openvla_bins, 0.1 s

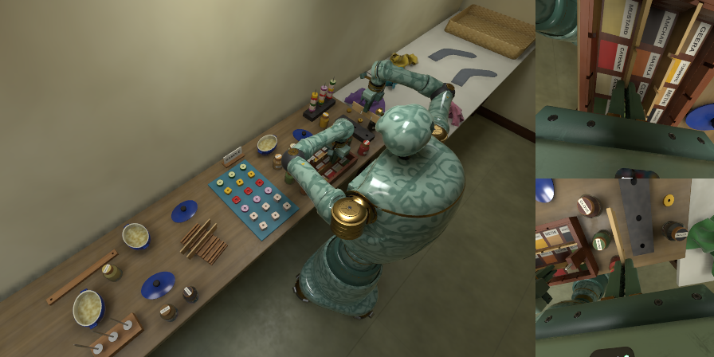R 473 -332 1334, -2 58 82, 73 -55 41, 4. L 310 -86 1337, -3 59 81, -68 -60 42, 4. Base. Camera 1958, 2 -58 -82

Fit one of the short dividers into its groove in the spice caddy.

128 128 128 128 128 128 0 128 130 130 128 128 128 0 128 128 128
